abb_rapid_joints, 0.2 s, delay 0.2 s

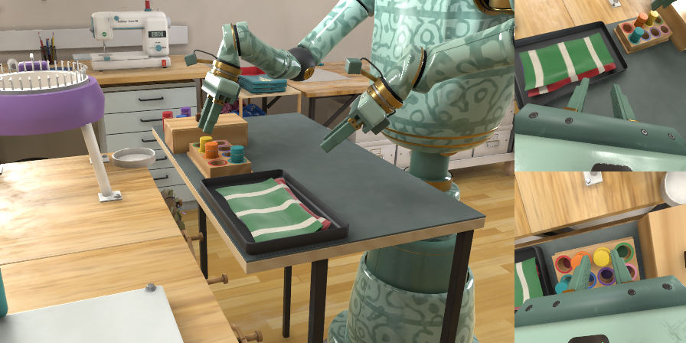R joints 46 5 -35 82 54 -116 72, 577 -98 93, 38 1 -93, 1 -100 0, 35. L joints 87 68 -117 135 32 -47 -103, 408 192 123, 58 -40 -71, -57 -82 -1, 39. Torso joints 413. Base. Camera 884 1049 427, -33 -87 -35, -94 35 1
T_ROB_R: MoveAbsJ [45.8,5.4,-35.4,81.7,54.5,-116.1,72.5], vmax, fine, tool0;
T_ROB_R: g_MoveTo 34.7;
T_ROB_L: MoveAbsJ [87.3,67.8,-117.0,135.5,32.1,-46.9,-102.6], vmax, fine, tool0;
T_ROB_L: g_MoveTo 38.6;
Set_torso [413.2];
Set_base [0.0,0.0,0.0];

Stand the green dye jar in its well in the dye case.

T_ROB_R: MoveAbsJ [43.8,8.2,-32.9,86.9,57.4,-120.0,72.9], vmax, fine, tool0;
